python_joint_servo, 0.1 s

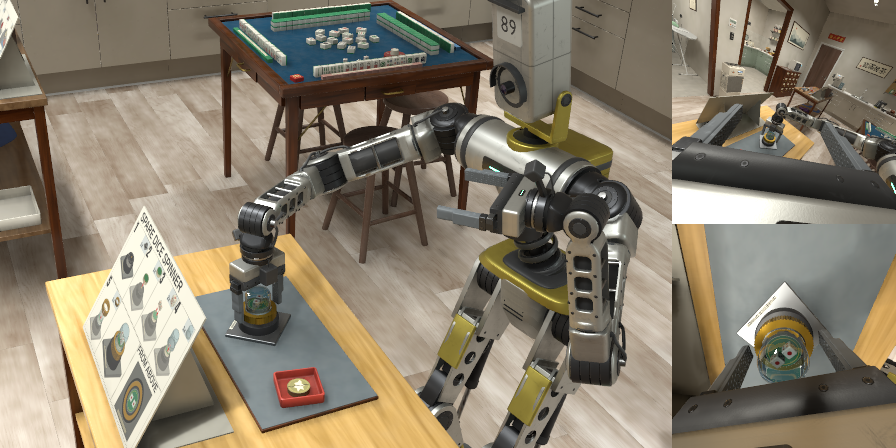R joints 63 32 -59 71 -116 96 112, 543 -233 61, 0 0 -100, -99 -16 0, 92. L joints 48 32 13 122 -83 84 3, 399 171 467, 44 -90 -7, -89 -44 13, 110. Torso joints 402. Base. Camera 1347 1124 1155, -52 -70 -49, -81 58 3
right.servo_j([1.106, 0.563, -1.037, 1.235, -2.024, 1.679, 1.953])
right.gripper.move(0.092)
left.servo_j([0.830, 0.553, 0.221, 2.134, -1.453, 1.464, 0.054])
left.gripper.move(0.110)
torso.move(0.402)
base.move(0.000, 0.000, 0.000)

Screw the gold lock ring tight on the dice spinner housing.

right.servo_j([1.145, 0.571, -1.024, 1.260, -2.003, 1.732, 1.967])
